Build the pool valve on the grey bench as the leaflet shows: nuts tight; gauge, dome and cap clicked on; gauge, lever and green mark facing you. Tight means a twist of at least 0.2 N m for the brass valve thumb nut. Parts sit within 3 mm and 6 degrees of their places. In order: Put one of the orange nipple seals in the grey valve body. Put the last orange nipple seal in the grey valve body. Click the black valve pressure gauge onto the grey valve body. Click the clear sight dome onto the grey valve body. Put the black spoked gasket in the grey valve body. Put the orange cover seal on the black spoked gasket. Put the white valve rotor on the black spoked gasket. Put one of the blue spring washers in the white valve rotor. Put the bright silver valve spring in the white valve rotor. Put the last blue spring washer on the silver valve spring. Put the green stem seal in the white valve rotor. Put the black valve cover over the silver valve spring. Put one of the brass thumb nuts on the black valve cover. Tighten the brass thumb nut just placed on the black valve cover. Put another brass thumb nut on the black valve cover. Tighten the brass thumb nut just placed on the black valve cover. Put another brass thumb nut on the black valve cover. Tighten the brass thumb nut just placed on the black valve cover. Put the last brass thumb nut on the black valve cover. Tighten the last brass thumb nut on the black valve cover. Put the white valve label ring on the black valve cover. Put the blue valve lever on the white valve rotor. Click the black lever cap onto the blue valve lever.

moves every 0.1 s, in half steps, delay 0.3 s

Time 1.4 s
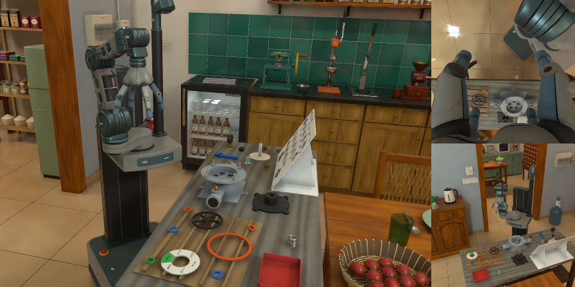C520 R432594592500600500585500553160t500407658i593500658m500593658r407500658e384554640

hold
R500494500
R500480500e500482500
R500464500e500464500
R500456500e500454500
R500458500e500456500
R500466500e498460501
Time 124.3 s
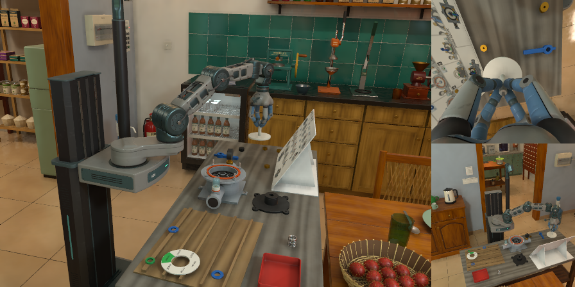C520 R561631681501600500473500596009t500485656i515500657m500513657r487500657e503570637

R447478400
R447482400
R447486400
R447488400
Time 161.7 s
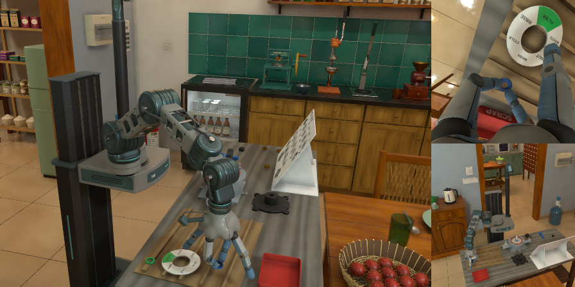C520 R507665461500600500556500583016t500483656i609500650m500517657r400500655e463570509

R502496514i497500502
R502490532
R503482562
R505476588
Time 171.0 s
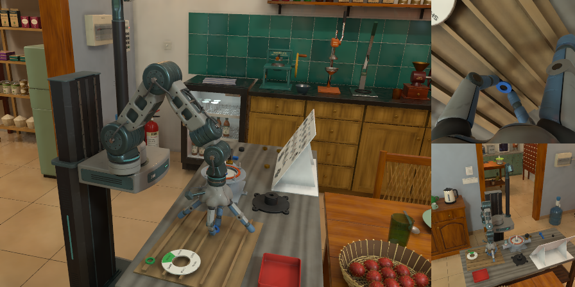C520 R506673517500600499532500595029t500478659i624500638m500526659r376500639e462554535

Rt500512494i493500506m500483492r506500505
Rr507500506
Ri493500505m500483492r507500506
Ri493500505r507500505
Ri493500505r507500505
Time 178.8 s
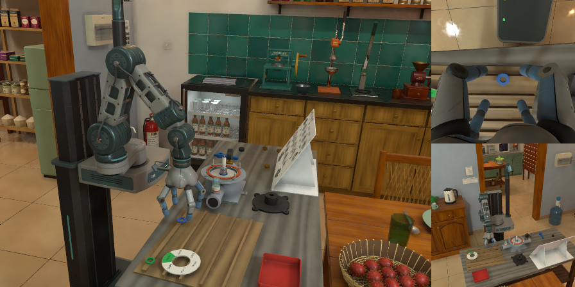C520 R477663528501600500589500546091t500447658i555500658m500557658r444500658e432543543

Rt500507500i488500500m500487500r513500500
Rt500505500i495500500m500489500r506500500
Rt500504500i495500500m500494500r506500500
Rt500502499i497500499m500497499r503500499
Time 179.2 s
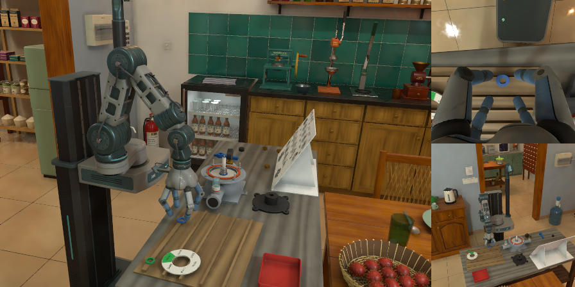C520 R477664528501600500589500545063t500462658i542500658m500543658r458500658e433544543

Rt500505498i491500497m500494497r509500497
Rt500502499i497500499m500496499r503500499
Rt500505499i494500498m500492498r507500498
R500510500t500506498i492500497m500489497r509500497
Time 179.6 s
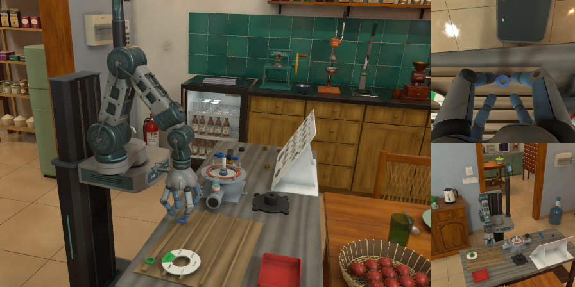C520 R477664528501600500589499545047t500467657i534500658m500534658r466500658e433544543

R500522500500500502500t500507498i490500496m500489496r511500496
R500534500t500496502i504500502m500506502r495500502e524516490
R500538500
R498530500i509500504r490500504
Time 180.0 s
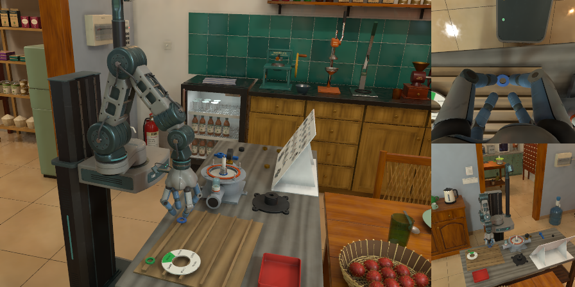C520 R477665528501600500589499545035t500472656i528500655m500526655r473500655e434544543

R500518500
Rt500499500
hold
R500500500
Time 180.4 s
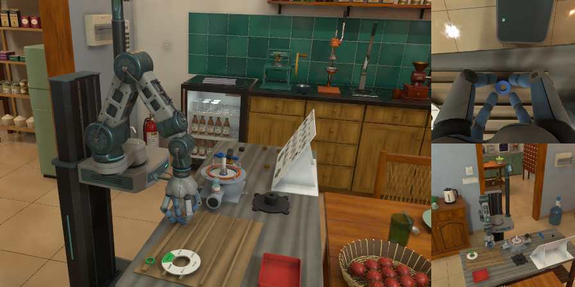C520 R477672528499600500589500545042t500469657i530500657m500530657r470500657e440547541

hold
hold
hold
Rt500505500i495500500m500495500r505500500
hold
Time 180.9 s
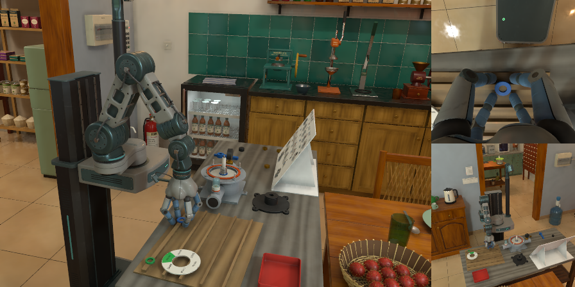C520 R477673528500600500589500545045t500468657i532500657m500532657r469500657e440547541

Rt500505500r505500500
Rt500505500i495500500m500495500r505500500
Rt500502500i498500500m500498500r502500500
Rt500504499i494500498m500494498r506500498
Rt500509496i487500494m500487494r514500494
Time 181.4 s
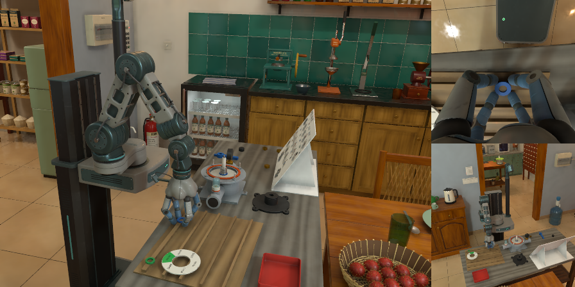C520 R477673528500600500589500545035t500473658i527500657m500527657r473500658e440547541

Rt500514494i479500490m500479490r521500490
R500492500t500513494r520500490
R500478500
R500466500
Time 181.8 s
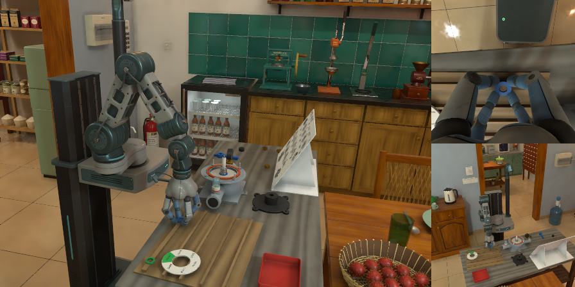C520 R477673528500600500589500545029t500476657i524500657m500524657r476500657e440547541

R500456500
R500464500
R500482500
hold
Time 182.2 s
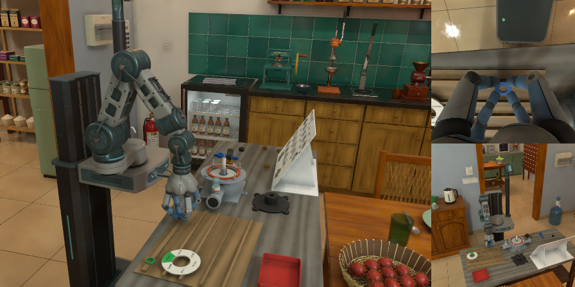C520 R477669528500600500589500545027t500478656i523500656m500523656r477500657e437546542

hold
R500500500
R500496500
R502484502
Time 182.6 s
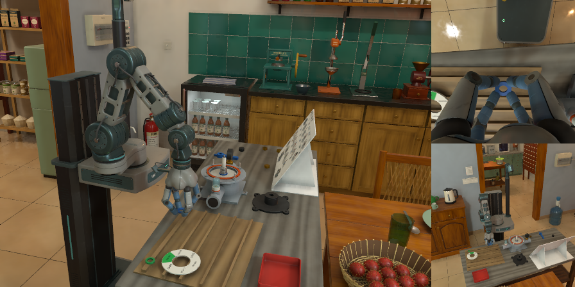C520 R477664528500600500589500545027t500478656i523500656m500523656r477500657e433544543

R504470508
R514454526
R526444546
R537442564500498500500
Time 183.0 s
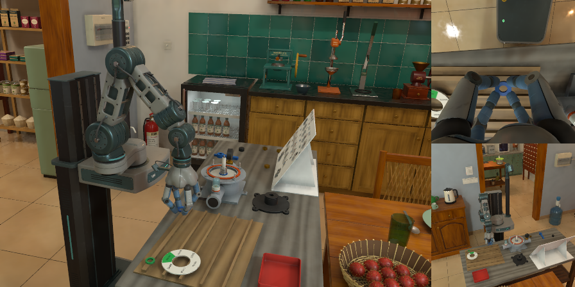C520 R477663528500600500589500545027t500478656i523500656m500523656r477500657e432544543

R545446576
R549452584500496502500
R549456586
R551458588502496500500
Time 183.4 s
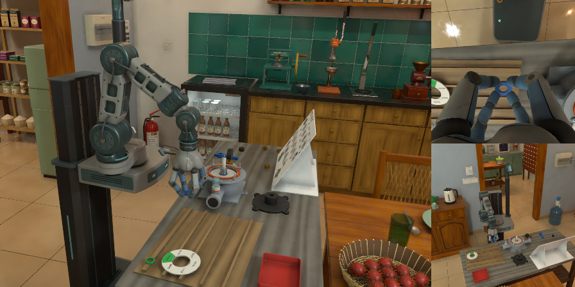C520 R483650539500600500589500546027t500478656i523500656m500523656r477500657e427541548

R551462588
R551464590500496500500
R551466590500496500500
R551470590
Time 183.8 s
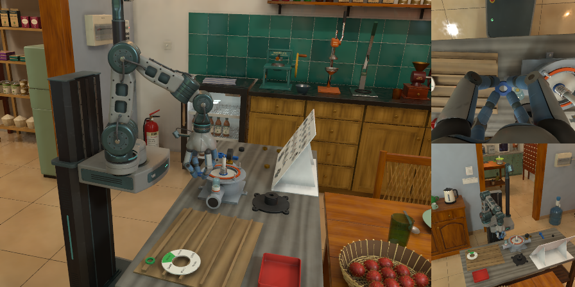C520 R492642555500600499588501548027t500478656i523500656m500523656r477500657e430541550

R551474590502498500500
R549480586
R545490578500498500500
R535506560
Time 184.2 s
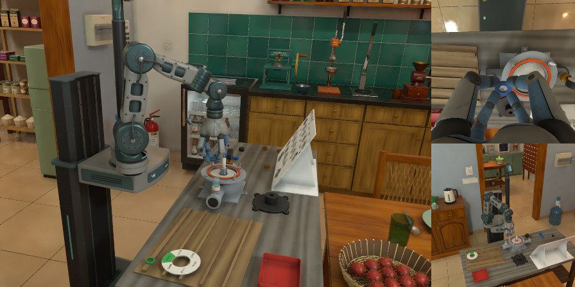C520 R505634576500600499587501550027t500478656i523500656m500523656r477500657e440541554

R526518542
R514520522502498498500
R504518510
Re500506502
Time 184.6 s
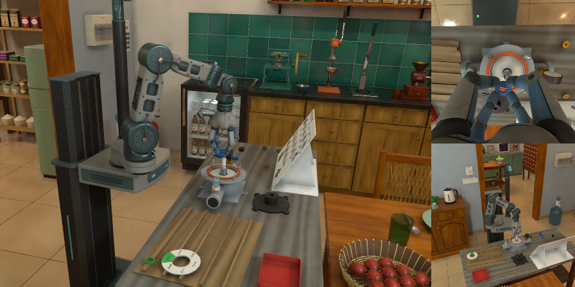C520 R513633592499600499586501551027t500478656i523500656m500523656r477500657e453542561

hold
R500500498
hold
hold
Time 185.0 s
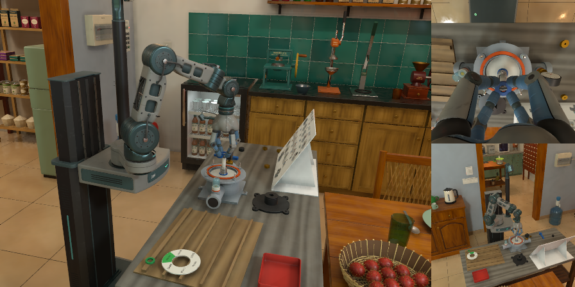C520 R514636594500600500586500551027t500478656i523500656m500523656r477500657e456543563

hold
R500504500
R500510498
R500516498
R500520500
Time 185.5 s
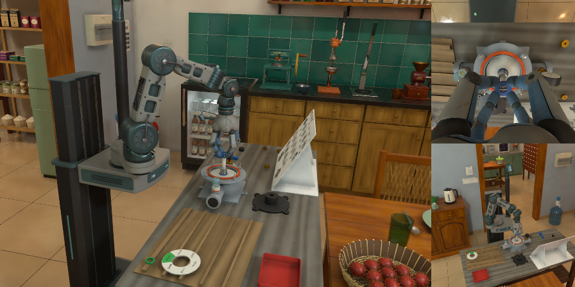C520 R514636593500600500586500551027t500478656i523500656m500523656r477500657e455543563

R500524500
R500526500
R498534498
R500538498
